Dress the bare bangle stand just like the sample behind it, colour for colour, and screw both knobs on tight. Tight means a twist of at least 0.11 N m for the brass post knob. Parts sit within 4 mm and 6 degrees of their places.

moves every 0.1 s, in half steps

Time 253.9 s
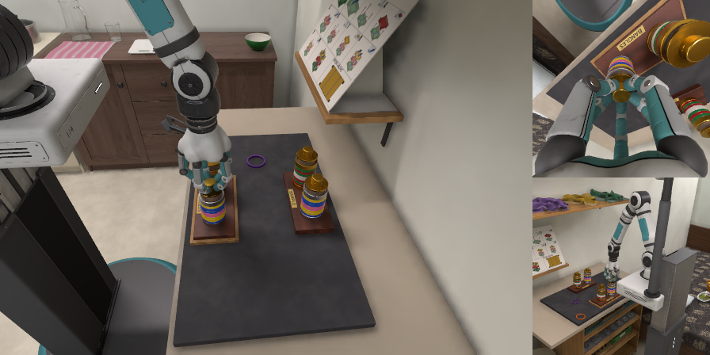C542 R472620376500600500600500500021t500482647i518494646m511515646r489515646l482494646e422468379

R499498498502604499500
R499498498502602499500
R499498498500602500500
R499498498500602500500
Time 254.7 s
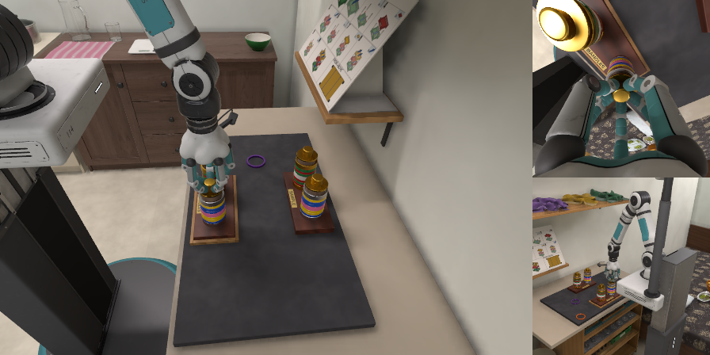C542 R472620376500600500499500400021t500481647i518494646m511515646r489515646l482494646e422468379

R499498498500602500500
R498498497502604499500
R498498497502604499500
R497498499500602500500
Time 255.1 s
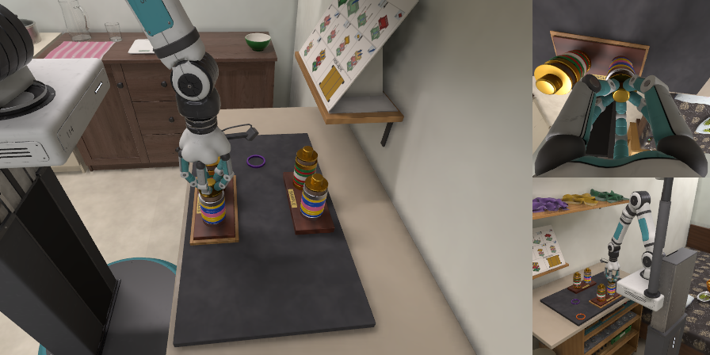C542 R472620376500600500428500431021t500481647i518494646m511515646r489515646l482494647e422468379

R497498499500596500500t500509495i488504493m492490493r507489493l513504493
R497496499500574500500t500503499i496501498m497497498r502497498l504501498
R499496498500546500500t500499500i500499500m500501500r499500500l499500500
R499498498500522500500i501500500
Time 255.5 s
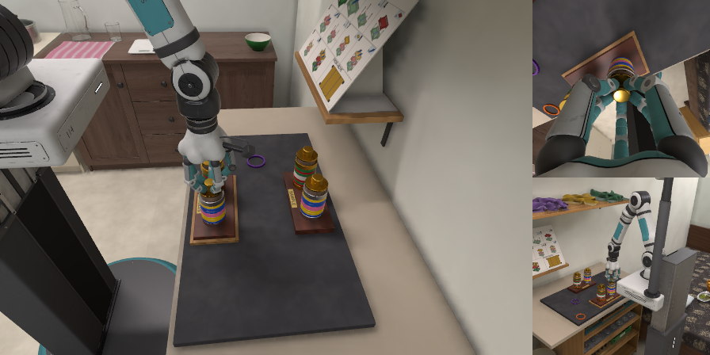C542 R472620376500600500402500479024t500480647i519494647m512516647r488517647l481494647e422468379

Rt500499500m500500499r500500499
Ri501500499m500500499r500500499l500499499
Rt500497499i503499499m502502499r498502499l497498499
Rt500493499i507498499m504506500r496505500l493497499
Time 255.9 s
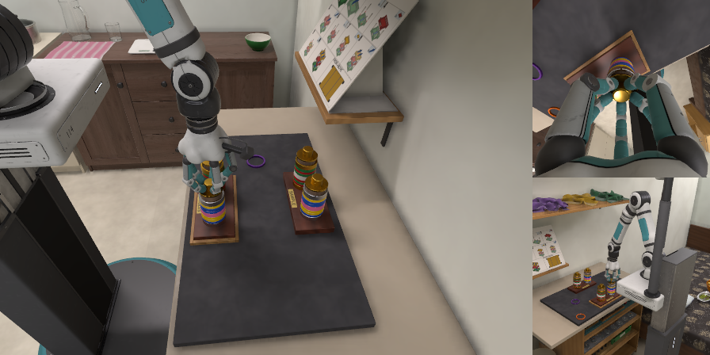C542 R472620376500600500402500482028t500478647i521493646m513518646r487518646l479493646e422468379

R497498499500490500500i506498500r496505500l494498500
R497498499500464500500i504499501m503503501l496499501
R496498498500436500500r499501501
R498498497500416500500
